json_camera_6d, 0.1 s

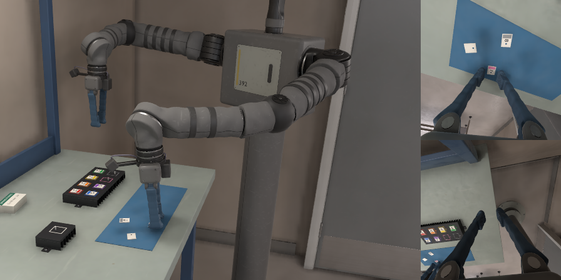R -386 -66 1424, -7 94 33, 19 -31 93, 28. L -136 196 1035, 4 94 33, -4 -33 94, 30. Camera 1404, 6 -94 -32
{"right": {"position": [-0.386, -0.066, 1.424], "rotation": [-0.980, -0.123, 0.157, 0.188, -0.308, 0.933], "gripper": 0.028}, "left": {"position": [-0.136, 0.196, 1.035], "rotation": [-0.998, 0.051, -0.026, -0.042, -0.330, 0.943], "gripper": 0.030}}

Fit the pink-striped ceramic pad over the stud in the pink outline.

{"right": {"position": [-0.386, -0.066, 1.424], "rotation": [-0.980, -0.123, 0.157, 0.188, -0.308, 0.933], "gripper": 0.028}, "left": {"position": [-0.136, 0.202, 1.037], "rotation": [-0.998, 0.051, -0.026, -0.042, -0.330, 0.943], "gripper": 0.030}}
